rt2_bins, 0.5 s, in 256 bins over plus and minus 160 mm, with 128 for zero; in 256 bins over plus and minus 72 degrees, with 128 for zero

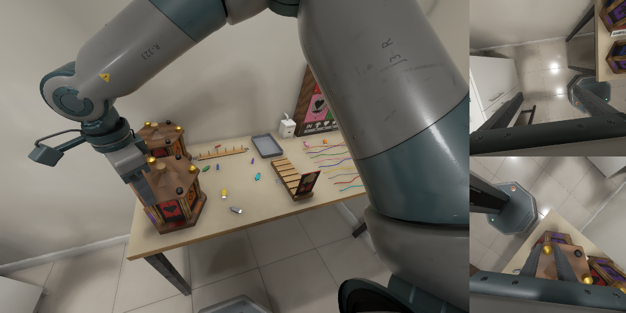R 431 126 174, 0 0 -100, 86 50 0, 34. L 458 536 295, 0 0 -100, 0 -100 0, 128. Base. Head -16 42. Camera 135 -20 527, 71 -21 -67, -27 -96 0

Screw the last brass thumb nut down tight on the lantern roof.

0 128 128 128 128 128 209 188 128 128 128 128 128 128 0 128 128 128 128 128
